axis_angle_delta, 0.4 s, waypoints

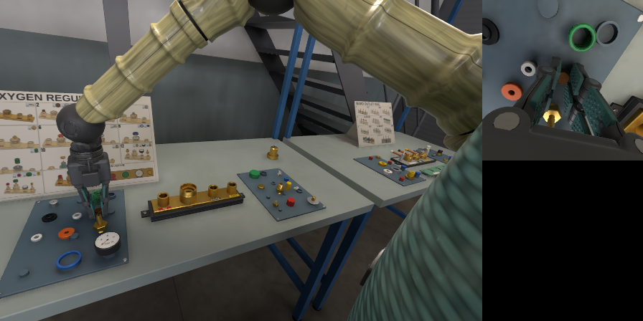R 747 225 913, -1 1 -100, -10 -99 -1, 16. Camera 181 255 1334, 66 -60 -45, -61 -78 14

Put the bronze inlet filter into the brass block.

position: -1.1 -3.0 4.2; rotation: 0.34 -0.84 0.43 0.1; gripper: 0.9
